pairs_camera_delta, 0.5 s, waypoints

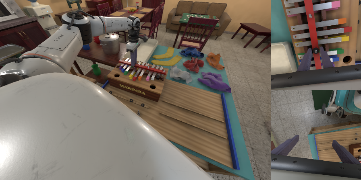R 393 145 -1, 0 62 78, -74 -52 41, 128. L -10 -211 704, 0 62 78, -39 72 -57, 31. Base. Head 42 52. Camera 585, 0 -62 -78

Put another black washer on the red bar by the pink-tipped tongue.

R: position x=+0 y=+0 z=+0 | L: position x=-2 y=-2 z=-36 rotation rx=+0.0 ry=+2.5 rz=+3.2 grip=-1 | head pan=-0.1 tilt=+0.0
